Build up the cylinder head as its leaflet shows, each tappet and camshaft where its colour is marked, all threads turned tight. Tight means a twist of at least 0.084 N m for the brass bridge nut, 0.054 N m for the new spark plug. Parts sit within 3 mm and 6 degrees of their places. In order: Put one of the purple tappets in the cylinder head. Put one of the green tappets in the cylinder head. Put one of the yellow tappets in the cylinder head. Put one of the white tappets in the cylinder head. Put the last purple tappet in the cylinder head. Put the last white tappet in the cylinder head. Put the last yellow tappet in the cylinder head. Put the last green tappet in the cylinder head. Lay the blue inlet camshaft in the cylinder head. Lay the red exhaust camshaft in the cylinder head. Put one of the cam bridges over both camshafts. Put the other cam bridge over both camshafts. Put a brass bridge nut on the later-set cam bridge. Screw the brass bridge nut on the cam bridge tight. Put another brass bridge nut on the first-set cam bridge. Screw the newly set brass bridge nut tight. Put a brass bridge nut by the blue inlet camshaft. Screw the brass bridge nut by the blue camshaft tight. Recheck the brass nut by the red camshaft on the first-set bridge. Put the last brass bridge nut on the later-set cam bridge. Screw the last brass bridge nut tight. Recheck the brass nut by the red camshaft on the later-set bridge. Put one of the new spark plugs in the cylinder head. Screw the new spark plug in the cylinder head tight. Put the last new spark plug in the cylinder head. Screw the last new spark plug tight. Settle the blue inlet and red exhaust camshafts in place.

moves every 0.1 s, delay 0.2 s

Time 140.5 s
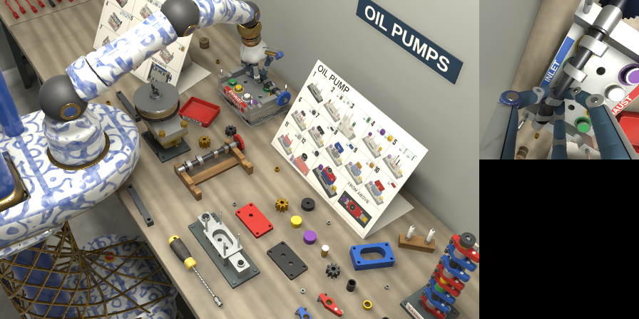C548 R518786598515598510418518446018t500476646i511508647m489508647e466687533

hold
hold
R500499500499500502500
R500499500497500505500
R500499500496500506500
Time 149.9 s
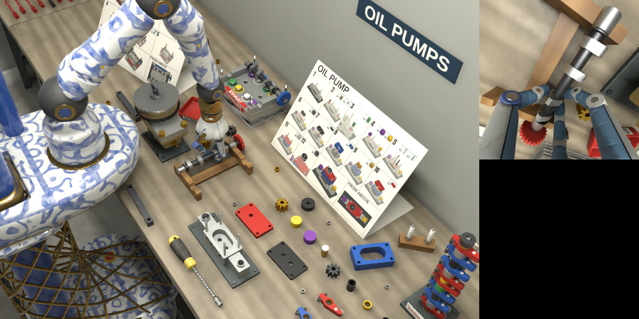C548 R484798522500600501444500583021t500475647i512508648m486509648e459658508

Rt500525487i471482475m531482476
Rt500527486i468480472m533480473
Rm532481474
Ri469481473
hold
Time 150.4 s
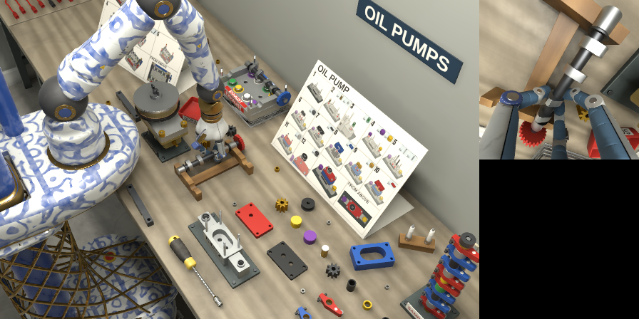C548 R484798522500600501444500583016t500477646i510507647m488507647e459659508

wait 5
R500498500
hold
hold
R500492500
R500484500
R500475500
R501465501500502500500
R506457502500507500500
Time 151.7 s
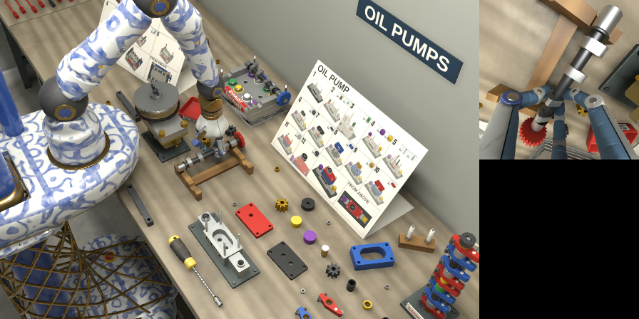C548 R484794522500600501444500583016t500477646i510507647m488507647e457657507

R510455504500512500500
R517457508500518500500
R523460513500523500500
R528466519500527501500
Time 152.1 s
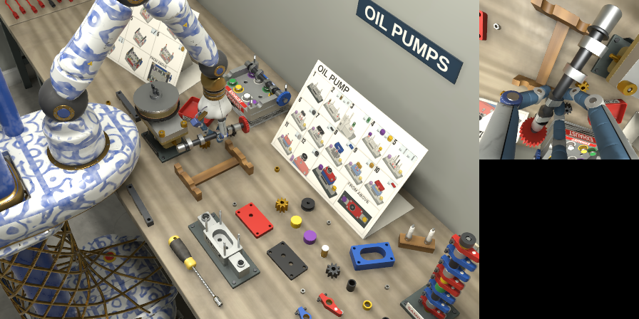C548 R488776523501600501456500590016t500477646i510507647m488507647e447647502

R531473524500530500500e503505517
R531483530500532500500e508511523
R530491534500533500500
R526498538500534499500
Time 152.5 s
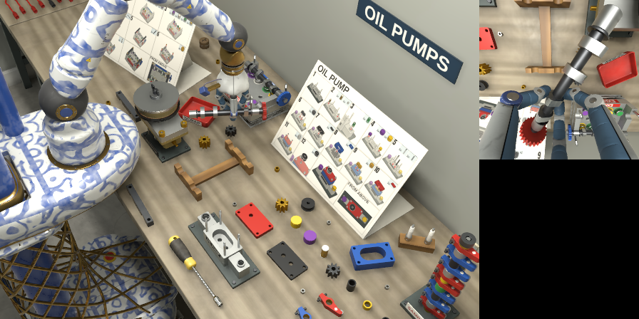C548 R500762532500600501498499600016t500477646i510507647m488507647e443645506

R521502541500534499500
R515507543500532500500
R510511544500530499500
R504514544501527499500
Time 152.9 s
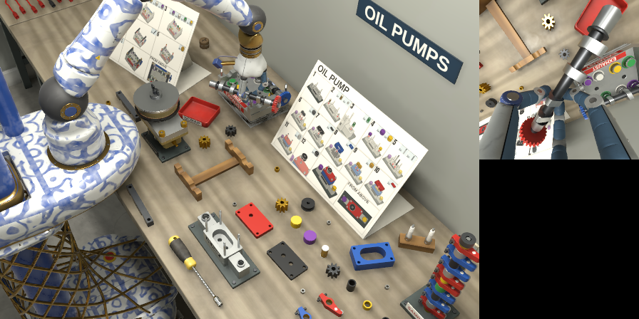C548 R511763550500600500548500588016t500477646i510507647m488507647e449654518

R499516542501523499500
R496519537500518499500
R494520531500513500500
R494517522501507500500
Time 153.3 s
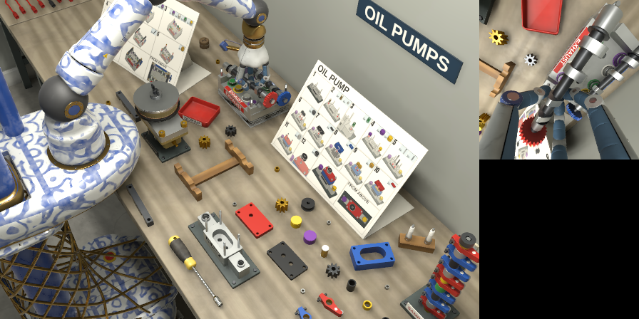C548 R513770569500600500578500563016t500477646i510507647m488507647e452665531

R496514512501503499500
R498509505
R499505502
R499501500
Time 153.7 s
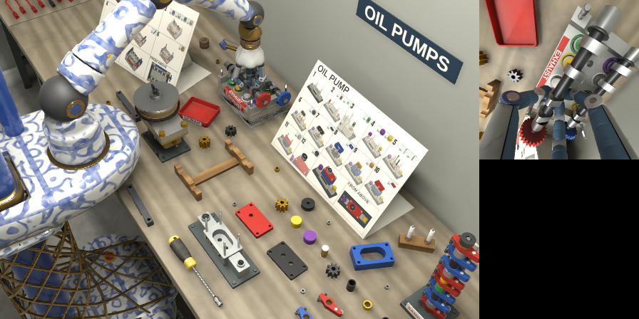C548 R511779578501600501584499554016t500477646i510507647m488507647e452672539

hold
hold
hold
hold
hold
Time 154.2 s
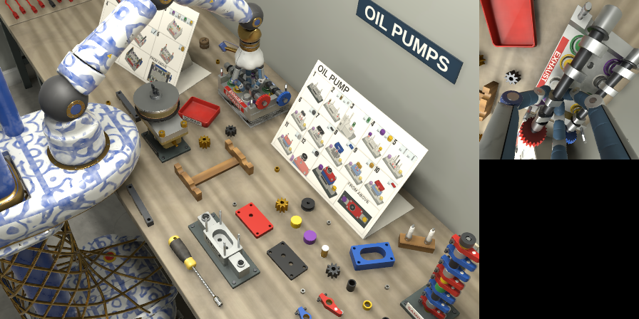C548 R511780578501600501584499554016t500477646i510507647m488507647e452673539

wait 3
R499503499499500501500
R499507499i469481472m531482475
R500507500
R500506500500500501500
R500506500
